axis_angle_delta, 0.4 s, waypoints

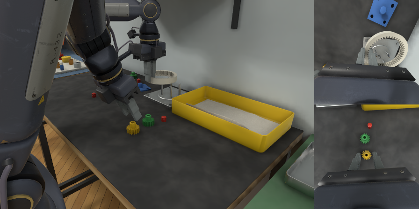R 387 -89 880, 42 0 -91, -1 -100 0, 34. L 587 50 900, 0 0 -100, 100 -5 0, 10. Base. Camera 60 -515 1144, 64 65 -41, 71 -71 -1

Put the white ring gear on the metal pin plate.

right position: 0.0 0.0 0.0
left position: 0.5 -4.2 -0.3; rotation: 0.03 0.12 -0.99 0.5; gripper: 0.0
